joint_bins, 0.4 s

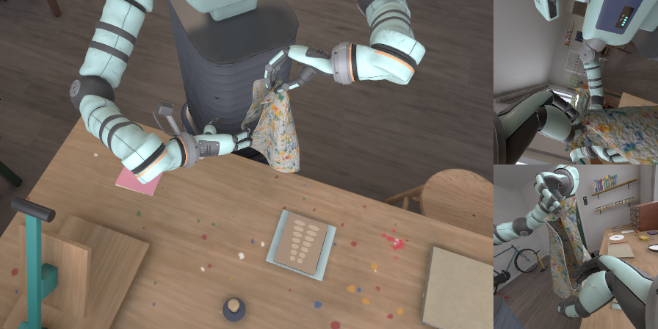R joints 44 52 -10 88 154 -106 42, 466 -205 263, -62 61 -50, 70 72 0, 45, tips 13 10 105, 18 69 105, 3 68 105. L joints 98 12 -30 43 159 -114 -56, 499 -133 394, -7 -62 -78, 78 45 -43, 0, tips 13 -33 103, 16 -46 105, 3 -46 105. Torso joints 218. Camera 888 -377 968, -41 20 -89, 42 91 1

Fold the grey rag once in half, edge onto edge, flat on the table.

121 122 127 142 115 140 128 144 128 128 128 128 128 128 128 128 128 128 128 128 128 128 128 128 0 128 128 128 128 128 128 128 128 128 128
